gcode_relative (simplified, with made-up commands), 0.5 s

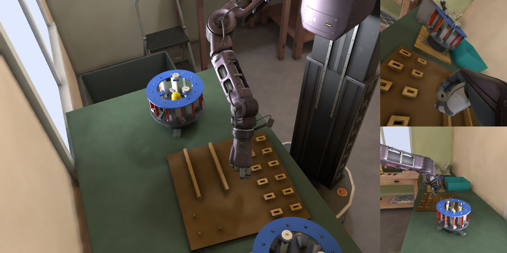R 545 94 939, 0 0 -100, 77 64 0, 17, tips 12 23 104, 20 53 106, 5 53 105, -9 36 47, -18 35 43. Base. Camera 1038 526 1853, -40 -56 -73, -75 65 -9

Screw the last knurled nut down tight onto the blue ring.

G91 G1 X-0.9 Y-0.9 Z-0.6 A0.0 B0.0 C0.0 S2.6
